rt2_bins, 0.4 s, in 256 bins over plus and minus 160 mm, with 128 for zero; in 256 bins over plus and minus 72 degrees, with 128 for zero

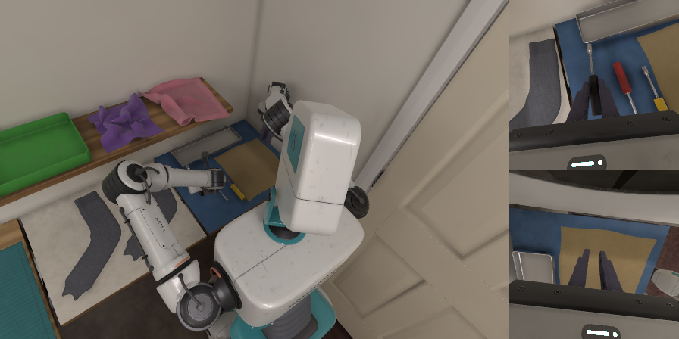R 542 -367 96, 0 1 -100, -100 -1 0, 21. L 509 -5 58, 58 -6 -81, -12 -99 -1, 20. Base. Camera -114 309 1020, 45 -44 -77, -58 -80 12

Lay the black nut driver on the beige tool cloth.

0 128 128 128 128 128 128 214 125 63 135 128 136 87 255 128 128 128
